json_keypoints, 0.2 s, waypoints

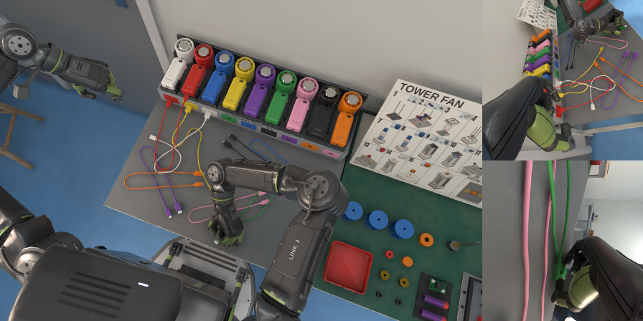R 209 -52 2, -71 28 -65, -35 -94 -2, 14, tips 17 27 106, 17 68 107, 6 44 74, -10 40 66, -22 39 60. L 431 337 222, 0 -1 -100, -28 96 -1, 26, tips 16 -19 106, 16 -75 107, 6 -44 74, -10 -40 66, -21 -39 59. Base. Camera 167 -133 951, 30 10 -95, 35 -94 1
{"right": {"points": [293.8, -85.7, 79.6, 214.9, -36.2, 2.1, 203.0, -68.0, 1.4], "thumb": [16.8, 26.7, 106.2], "index": [17.3, 67.5, 107.0], "middle": [6.4, 43.8, 74.1], "ring": [-9.7, 40.2, 66.3], "little": [-21.7, 38.7, 60.0]}, "left": {"points": [431.0, 338.1, 341.7, 425.0, 359.1, 221.5, 437.6, 315.1, 221.9], "thumb": [16.1, -18.8, 106.4], "index": [16.3, -75.1, 107.4], "middle": [6.3, -43.9, 73.8], "ring": [-10.2, -40.0, 65.7], "little": [-21.2, -39.4, 59.4]}, "base": [0.0, 0.0, 0.000]}

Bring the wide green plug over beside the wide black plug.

{"right": {"points": [293.3, -85.2, 75.5, 214.6, -36.2, -2.4, 203.1, -66.7, -3.2], "thumb": [17.3, 29.2, 106.2], "index": [17.9, 65.8, 108.0], "little": [-21.5, 38.7, 60.1]}, "left": {"points": [430.6, 337.9, 341.9, 424.6, 359.0, 221.7, 437.2, 315.0, 222.1], "thumb": [16.5, -18.8, 106.4], "index": [16.3, -75.1, 107.3], "middle": [6.3, -43.8, 73.6], "ring": [-10.3, -39.9, 65.4], "little": [-21.5, -39.4, 58.8]}, "base": [-0.1, 0.0, 0.000]}
